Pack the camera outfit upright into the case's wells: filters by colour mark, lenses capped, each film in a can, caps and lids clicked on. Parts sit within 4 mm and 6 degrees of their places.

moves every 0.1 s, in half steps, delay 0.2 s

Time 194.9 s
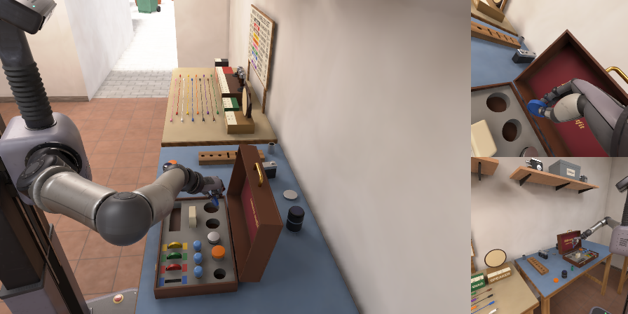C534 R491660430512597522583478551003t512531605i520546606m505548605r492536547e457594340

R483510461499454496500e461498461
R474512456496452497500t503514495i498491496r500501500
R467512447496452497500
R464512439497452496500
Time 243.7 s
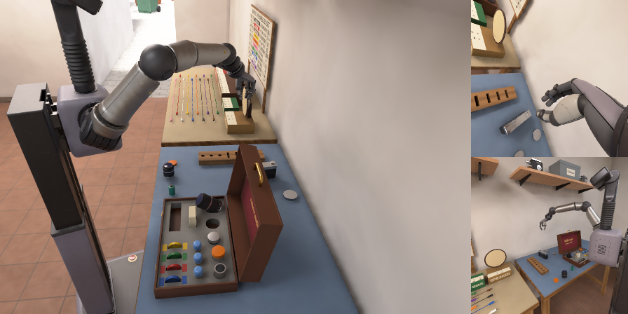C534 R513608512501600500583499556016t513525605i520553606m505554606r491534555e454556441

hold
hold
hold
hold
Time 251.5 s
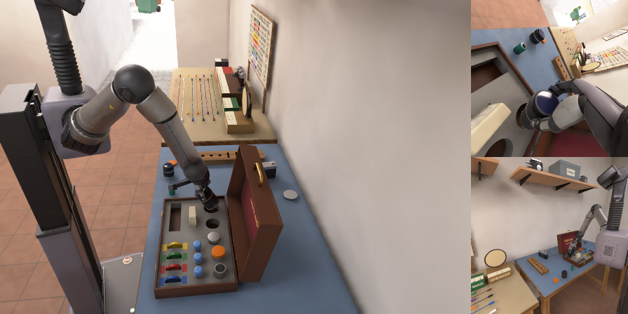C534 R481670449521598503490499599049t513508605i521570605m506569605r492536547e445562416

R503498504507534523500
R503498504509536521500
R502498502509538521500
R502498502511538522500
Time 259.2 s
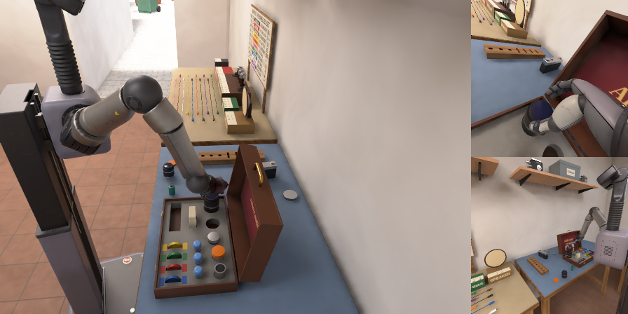C534 R488671450478590537581495559055t512505605i520572605m506573605r492534555e449567414

R480520574507540491500t500502500i500498500e532512551
R484528575505544491500t501510499i499494500m500494499r500500498
R489530571502546488500t501500500i500499500m500499500r500499500
R487532565502548488500t500507499i500495499m500496499r500500499
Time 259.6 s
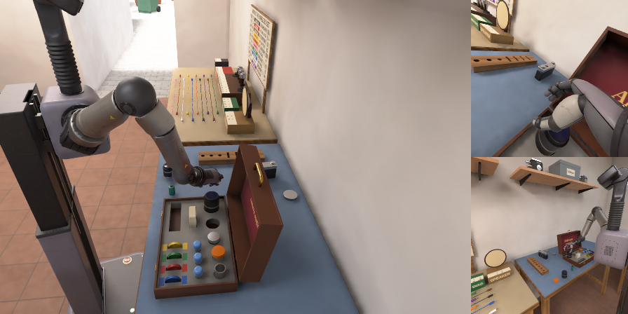C534 R484670462492589546591487540044t513511605i520567605m505567605r492534555e448567412

R488532559499548490500t499498500i501500500m500501500r500500501
R487532553499548492500i500501500
R486530547497548494500
R485528540495548495500
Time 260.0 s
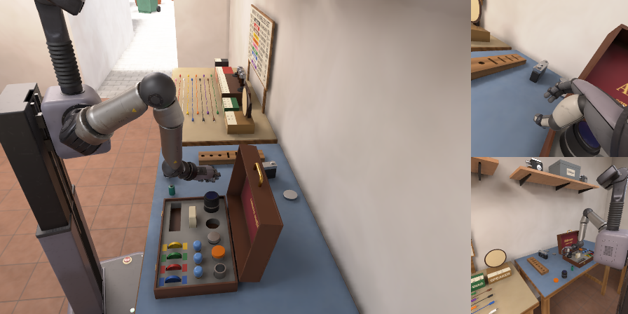C534 R483676474511588547597481514034t513517604i520563605m505563605r492534555e456572431

R485526534494546497500
R484526530492546501500
R483524524492546503500
R483522520491546505500
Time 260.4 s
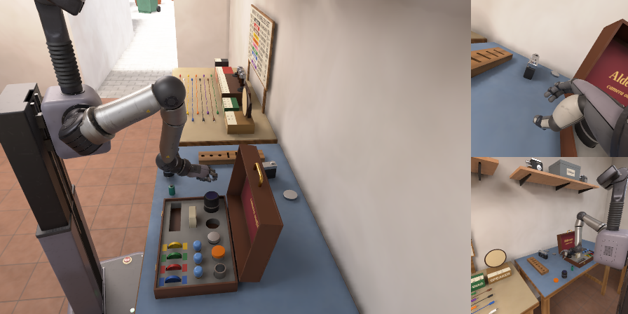C534 R481681481526588539597478487039t512514604i520565605m505565605r492534555e459579446

R480518515491546505500
R478516513493546507500
R475512509492546511500
R473508507492546513500
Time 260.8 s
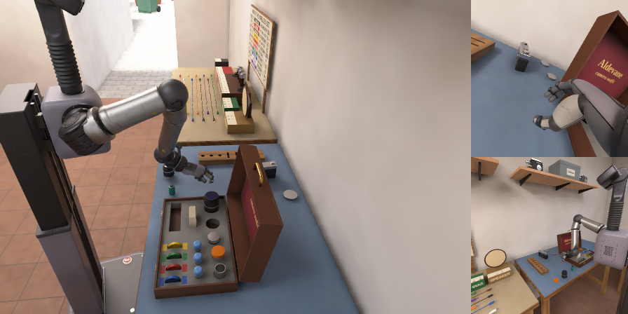C534 R478685484533591527590479462039t512514604i520565605m505565605r492534555e459584456

R467504504492544515500
R463498503492542517500
R455492502493542519500
R447484501495540524500
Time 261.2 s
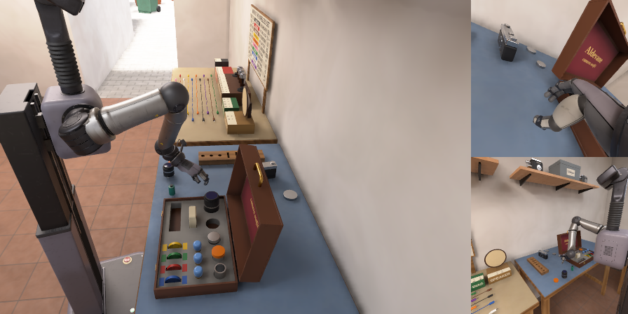C534 R474687485532594513578482439039t512514604i520565605m505565605r492534555e459588460

R438474498495538526500
R430466495496536530500
R421460490498536530500
R416460481500536530500
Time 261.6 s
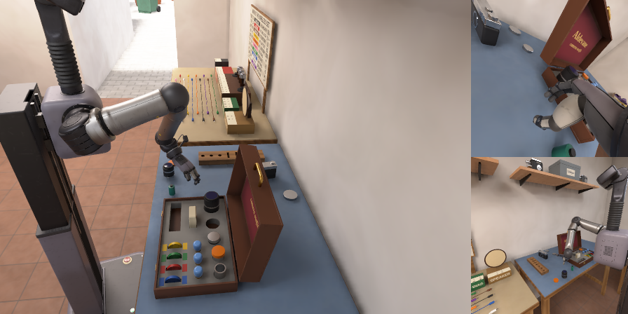C534 R465685485521598503562489423039t512514604i520565605m505565605r492534555e459588459

R424470468501534524500
R439484458502530518500
R460496465500520512500
R481500479
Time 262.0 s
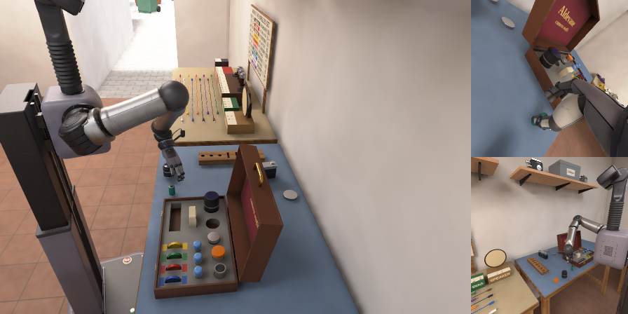C534 R451679481505600500546498411039t512514604i520565605m505565605r492534555e460585454

R493500493500504502500
hold
hold
hold
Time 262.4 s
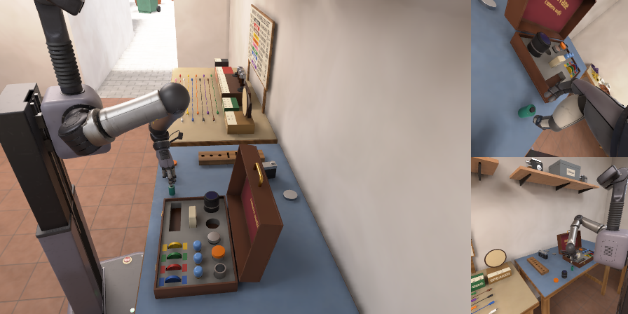C534 R446678477499600500537501407039t512514604i520565605m505565605r492534555e461585451

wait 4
R500500502
hold
R500500500
hold
hold
R500518502t500502500i500499500m500499500
R499538504498500498500t501507500i500497500m500497500r500500499
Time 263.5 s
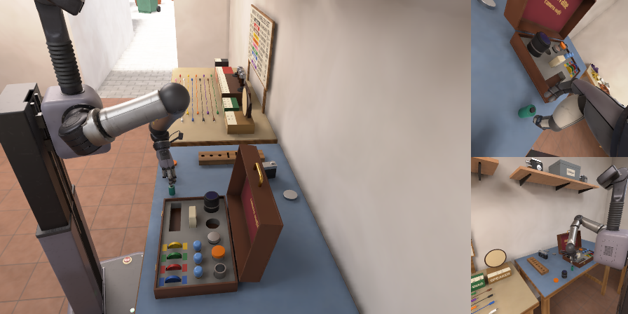C534 R446679477499600500537500407039t512514604i520565605m505565605r492534555e461585450

R499554504t500502500i500499500m500499500r500500501
R499554504t500505500i500497500m500497500r500500499
R500544502t500505500i500493500m500494500r500500501
R498530500t500502500i500495500m500496500
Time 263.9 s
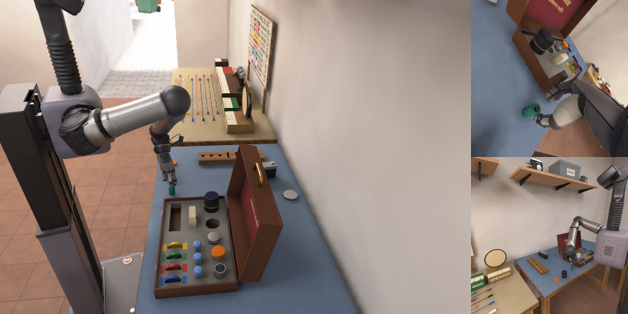C534 R446684477500600500537500407033t513518604i520564605m505563605r492534555e461589453

R500516500t500504500r500500499
Rt500502500i500497500m500498500r500500499
Rt500503500i500495500m500496500r499500500
Rt500504500i500495500m500496500r500500501
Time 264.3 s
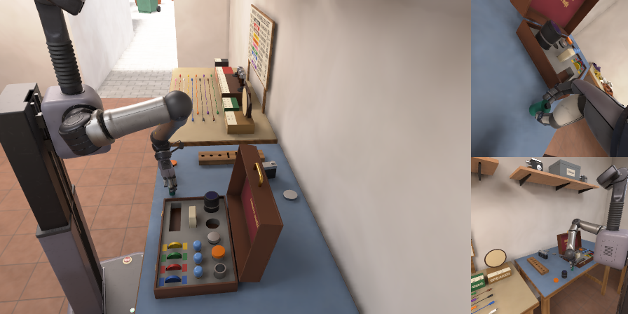C534 R446690477500600499537499407025t513521604i520558605m505559605r492534556e462593456

Rt500499500i500498500m500495500
Rt500503499m500499499
Rt501508498i499497499m500498499r500500498
Rt501511497i499496499
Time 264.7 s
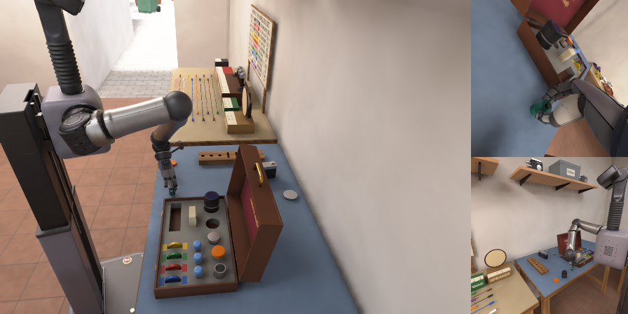C534 R446690477500600500537499407021t513522605i520555606m505555605r492534556e462593456

Rt500508498i499497499r500500497
Rt500508498i500496499m500496499
Ri500495499r500500498
Rr500500498
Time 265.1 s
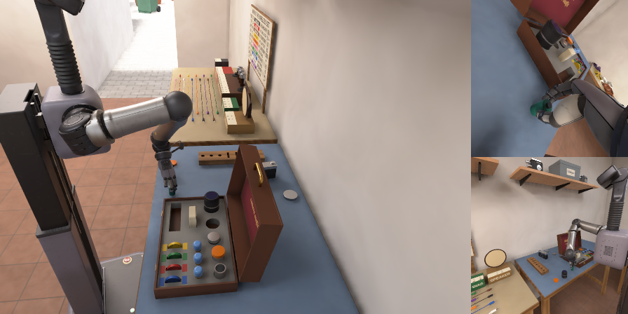C534 R446691477500600500537499407019t513524604i520555605m505557605r492534553e462593456

Rr500500498
R498498500t501508498r500500498
R498492500t501509498r500500498
R498482500r500501498
R498472502m499495498r500501498
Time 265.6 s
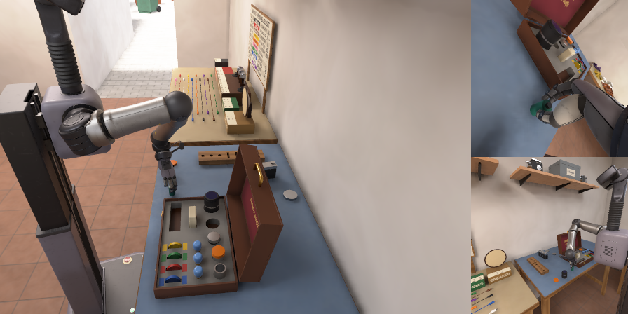C534 R446690477500600500537499407019t513524604i520555606m506556605r492534550e462593456

R500462498500502500500i499495498
R511448479498508502500r500501499
R522434456498516502500
R537428432498526502500t501510498r500501499
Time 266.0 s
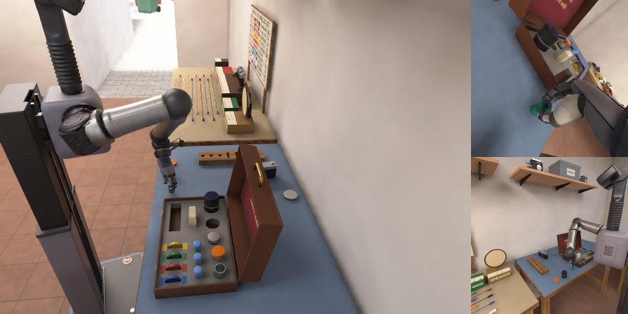C534 R446687477500600500537500407019t513524604i520554605m505556605r492535548e461591454

R545430415496532501500t501510497
R551436404496534501500t501511497i499495499
R552444400496532501500e477470372
R550450396496530501500e471480371
